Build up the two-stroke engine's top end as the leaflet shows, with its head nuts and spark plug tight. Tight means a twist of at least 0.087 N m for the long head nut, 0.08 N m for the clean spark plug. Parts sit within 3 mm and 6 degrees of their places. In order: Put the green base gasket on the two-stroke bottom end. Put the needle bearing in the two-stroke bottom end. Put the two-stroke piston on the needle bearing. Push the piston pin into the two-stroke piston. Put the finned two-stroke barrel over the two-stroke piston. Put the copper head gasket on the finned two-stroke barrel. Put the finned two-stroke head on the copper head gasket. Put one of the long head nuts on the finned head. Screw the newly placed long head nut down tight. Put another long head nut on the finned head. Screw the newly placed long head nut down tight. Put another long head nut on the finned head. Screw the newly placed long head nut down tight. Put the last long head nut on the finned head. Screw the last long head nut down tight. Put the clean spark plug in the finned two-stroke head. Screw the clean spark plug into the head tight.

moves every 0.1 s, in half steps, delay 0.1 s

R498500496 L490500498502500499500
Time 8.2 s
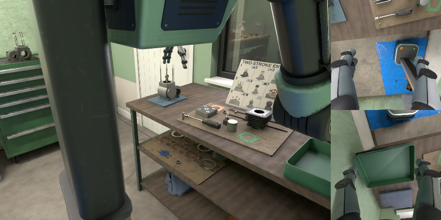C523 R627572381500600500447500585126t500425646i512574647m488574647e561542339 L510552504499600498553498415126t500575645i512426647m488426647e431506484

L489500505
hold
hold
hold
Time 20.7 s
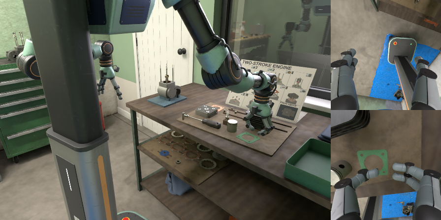C523 R598625466500600500556500417027t500478630i512521630m488521630e539542411 L426594522500600500582500442126t500575645i512426647m488426647e371544459

R491544497
R493536496
R495526496500500500500
R497516495
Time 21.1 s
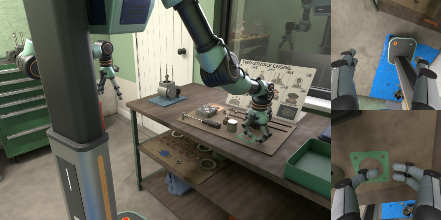C523 R597632466500600500556500417027t500478630i512521630m488521630e538542415 L426594522500600500582500442126t500575645i512426647m488426647e371544459

hold
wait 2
R495502496
R495506496
R496508494
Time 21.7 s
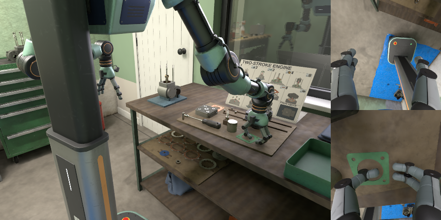C523 R597634466500600500556500417026t500478629i512521630m488521630e539541417 L426594522500600500582500442126t500575645i512426647m488426647e371544459

R497498495i500500501m500500501 L499500497
hold
R497498495
hold
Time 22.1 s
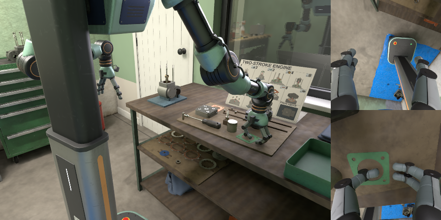C523 R597634466500600500556500417027t500478630i512521630m488521631e539542417 L426594522500600500582500443126t500575645i512426647m488426647e371544459

hold
hold
Rt500505500i500495500m500495500 L496504499
hold
Ri500495500m500495500
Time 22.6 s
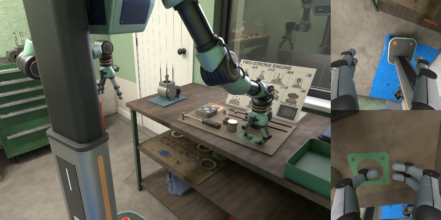C523 R597634466500600500556500417020t500481630i512518631m488518631e539542417 L426594522500600500582500443126t500575645i512426647m488426647e371544459

R495500496t500503500i500495500m500495500
Rt500503500i500495500m500495500
Ri500495500m500495500
R497500495t500503500i500495500m500495500
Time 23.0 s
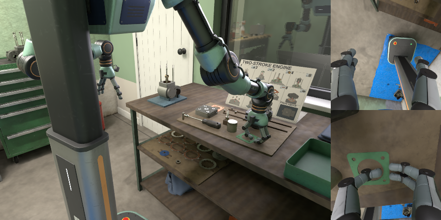C523 R597634466500600500556500417011t500484630i512512630m488512631e539542417 L426594522500600500582500443126t500575645i512426647m488426647e371544459

Rt500504500i500495500m500495500
Rt500504500i500495500m500495500
Rt500500499i500499500m500499500
Rt500502498i500498498m500498498
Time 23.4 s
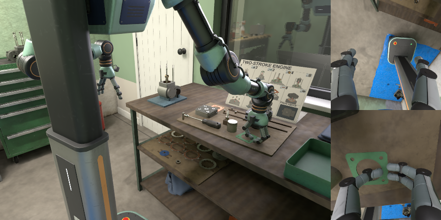C523 R597634466500600500556500417007t500486630i512510631m488510631e539541417 L426594522500600500582500442126t500575645i512426647m488426647e371544459

hold
Rt500504498i500497499m500497499
Rm500497499
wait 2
R497492497
R497486497
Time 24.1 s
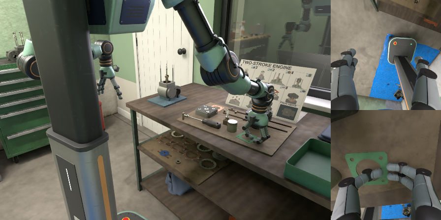C523 R597634466500600500556500417007t500486630i512509631m488510631e539542417 L426594522500600500582500442126t500575645i512426647m488426647e371544459

R497480497
R497480495
R497472497
R497458501500496500500
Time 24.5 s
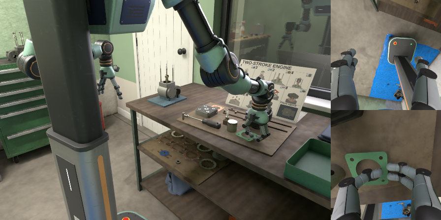C523 R597630466500600500557500418007t500486630i512509631m488510631e538542414 L426594522500600500582500443126t500575645i512426647m488426647e371544459

R498436512500488500500
R498418525500480500500
R498412544500466500500
R495416559500454500500
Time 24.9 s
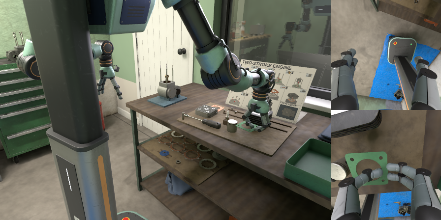C523 R597616470500600500565500424007t500486630i512509631m488510631e539542413 L426594522500600500582500442126t500575645i512426647m488426647e371544459

R491420571500448500500
R488422572500446500500
R486420573500444500500
R483424570500446500500
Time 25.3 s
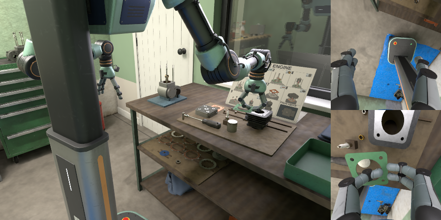C523 R595599486500600500589500455007t500486630i512509631m488510631e539540424 L426594522500600500582500442126t500575645i512426647m488426647e371544459

R480422573500446500500
R478426571500450500500
R476428570500452500500
R475434563500458500500
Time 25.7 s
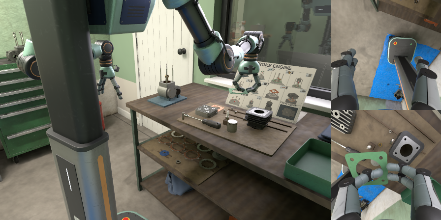C523 R592584500500600500599500488007t500486630i512509631m488510631e539537435 L426594522500600500582500442126t500575645i512426647m488426647e371544459

R476444551500466500500
R480454540500474500500
R485470525500482500500
R490480516500488500500
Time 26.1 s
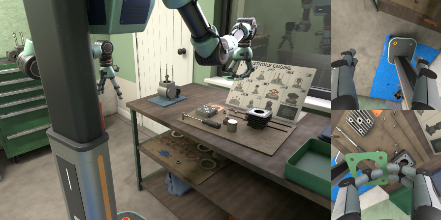C523 R587571513500600500599500515007t500486630i512509631m488510631e537531448 L426594522500600500582500442126t500575645i512426647m488426647e371544459

hold
hold
R497502497
hold
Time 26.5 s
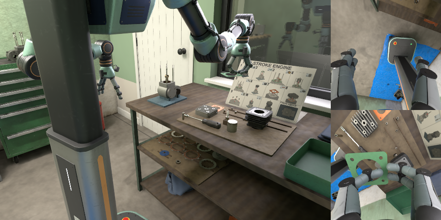C523 R587569514500600500598500519007t500486630i512509631m488510631e537530449 L426594522500600500582500442126t500575645i512426647m488426647e371544459

B500500501
B502503508
R497500495 B507507520
Ri500496497 B512512535
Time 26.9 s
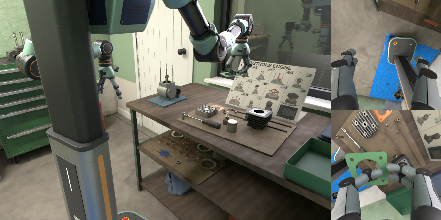C523 R586569517500600500598500520007t500486630i512509631m488510631e537530450 L425593522500600500583500444126t500575645i512426647m488426647e370544459

B516517548
B519522560
B521525568
B522527574
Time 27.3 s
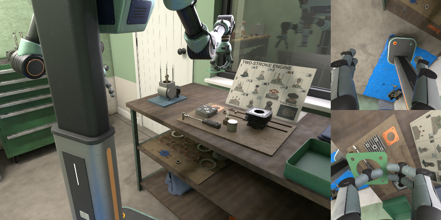C523 R566571553499600499593501537007t500485630i512509631m488509631e527531479 L407594530500600500591500459126t500575645i512426647m488426647e361543458

B522527575
R493480500 L486504496 B522526572
R503474502510500497500 B521524569
R512464502 B520522563
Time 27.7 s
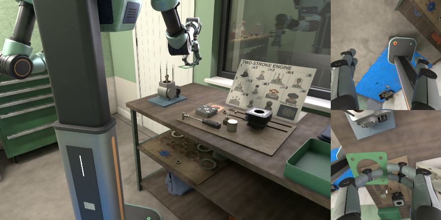C523 R529573590499600495583503556007t500485630i512509630m488509631e510532509 L379594535501600499598499480126t500575645i512426647m488426647e352543452

R510456504517500496500 B516518550
R507448510520498497500 B512514539
R504448518521498496500 B507508525
R500452521520500498500
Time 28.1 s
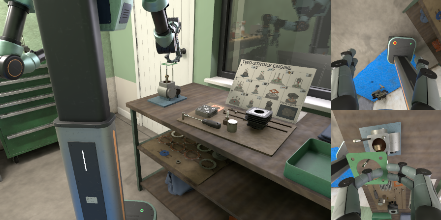C523 R508571607500600497575502566007t500485630i512509630m488509631e498532524 L366594534501600500600499491126t500575645i512426647m488426647e348543449

R503458516
hold
hold
hold
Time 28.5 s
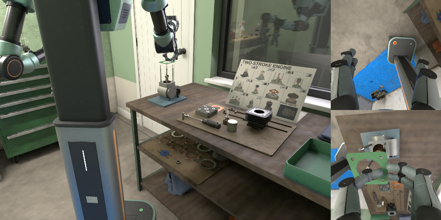C523 R509569608500600499575501566007t500485630i512509630m488509631e498532525 L366593534500600500600500492126t500575645i512426647m488426647e348543449

hold
hold
hold
hold
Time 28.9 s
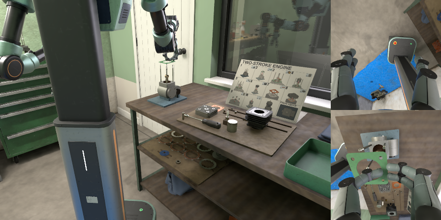C523 R508569608500600500575500566007t500485630i512509630m488509631e498532525 L366594534500600500600500492126t500575645i512426647m488426647e349543449

R501470507 L499498496
R504470507
R506468510
hold
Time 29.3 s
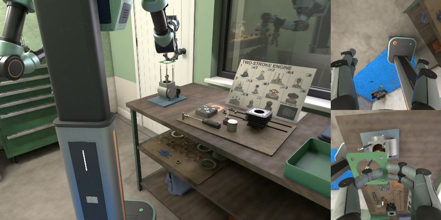C523 R509569608500600500575500566007t500485630i512509630m488509631e499531525 L366593534500600500600500492126t500575645i512426647m488426647e349543450

R502470509 L496506495
Ri500497499
R499470508
hold
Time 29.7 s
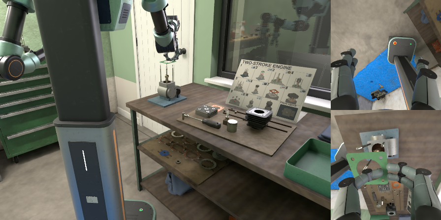C523 R510569608500600499575501566007t500485630i512509631m488509631e499531525 L366593534500600500600500492126t500575645i512426647m488426647e349543450

hold
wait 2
R492474521513498499500
R486480533514496501500
R486480536514496501500
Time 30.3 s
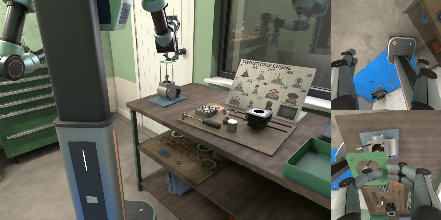C523 R509570610499600500575501566007t500485630i512509631m488509631e498530527 L366593534500600500600500492126t500575645i512426647m488426647e349543449

R489476530513496499500
R493474522
R497470518
R500464516517500498500
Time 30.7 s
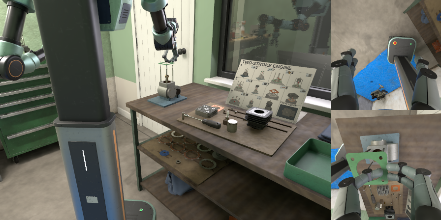C523 R507574613498600498574503568007t500485630i512509631m488509631e497529528 L366593534500600500600500492126t500575645i512426647m488426647e349543449

hold
hold
hold
hold
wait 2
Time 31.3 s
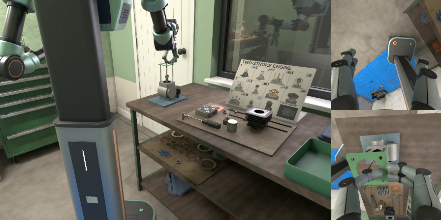C523 R507574612498600499574503567007t500485630i512509631m488509631e497529528 L366593534500600500600500492126t500575645i512426647m488426647e349543449

R502454517517498498500
R502456517
R502456517517498498500
R499458517
R499460517
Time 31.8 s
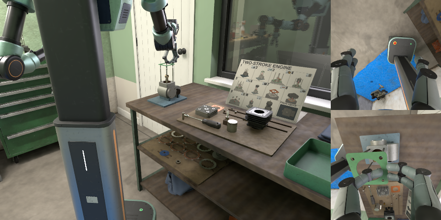C523 R507574612497600499573503568007t500485630i512509631m488509631e498529528 L366593534500600500600500492126t500575645i512426647m488426647e349543449

R499462520
R499462520
R499462520
hold
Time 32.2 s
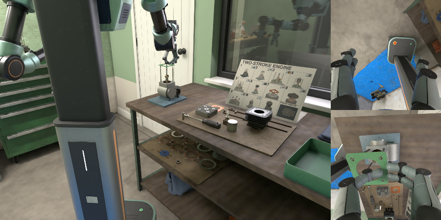C523 R507576612497600499573503568007t500485630i512509631m488509631e498529528 L366593534500600500600500492126t500575645i512426647m488426647e349543449

R500456518
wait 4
R500452521
hold
hold
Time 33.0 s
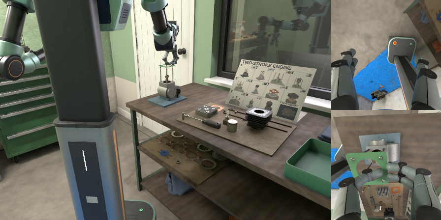C523 R507577612497600498573503568007t500485630i512509631m488509631e498529528 L366593534500600500600500492126t500575645i512426647m488426647e349543449

R499450520
hold
R499452520
R499456520
R500460521
